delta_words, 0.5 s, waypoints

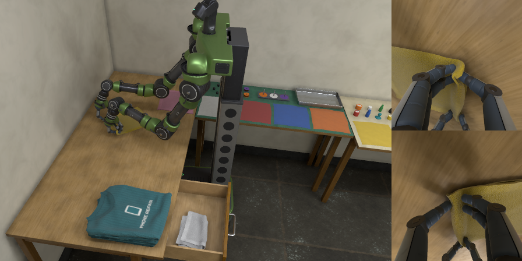R -537 1324 1634, 14 99 -5, 82 -9 57, 19, tips 0 -18 145, 12 17 146, -12 17 147. L -445 1330 1512, 13 96 24, -82 24 -52, 1, tips 0 8 143, 12 -10 145, -12 -9 145. Base. Camera 2113, 3 65 76, 100 -5 0

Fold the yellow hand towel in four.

R left 7 down 1 near 5 tipnear 1 tipleft 1 open 17t500491500i500509500m500509500 L down 1 close 1t500482490i500515493m500515493 B500500500
